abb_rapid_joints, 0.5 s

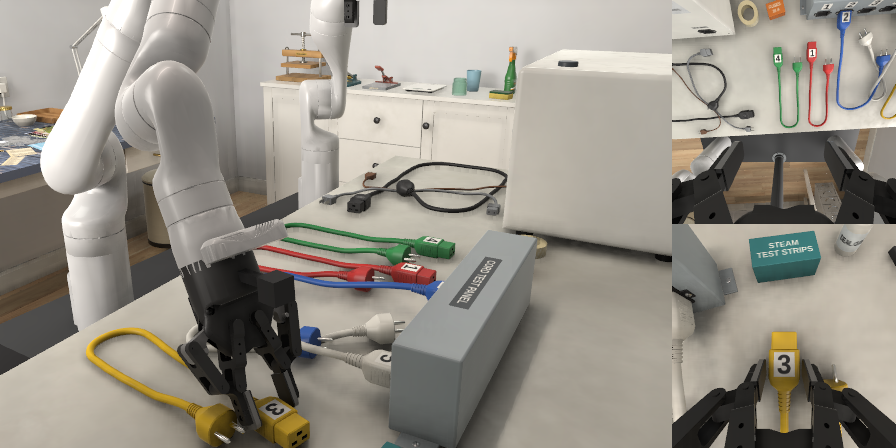R joints 15 33 56 122 -83 34 -93, 531 -510 35, 48 -12 -87, -23 -97 0, 41. L joints 49 27 2 37 -1 116 132, 375 -29 376, 0 0 -100, 0 -100 0, 85. Camera 868 -933 414, -48 80 -34, 86 52 1
T_ROB_R: MoveAbsJ [15.4,32.6,55.7,122.1,-83.2,33.9,-93.1], vmax, fine, tool0;
T_ROB_R: g_MoveTo 40.9;
T_ROB_L: MoveAbsJ [49.4,27.5,1.9,36.8,-0.9,115.7,131.9], vmax, fine, tool0;
T_ROB_L: g_MoveTo 85.4;

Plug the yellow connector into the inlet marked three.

T_ROB_R: MoveAbsJ [14.6,33.8,54.7,121.8,-85.3,34.0,-91.5], vmax, fine, tool0;
T_ROB_R: g_MoveTo 0.9;
T_ROB_L: MoveAbsJ [49.3,27.5,1.9,36.7,-1.0,115.8,131.9], vmax, fine, tool0;
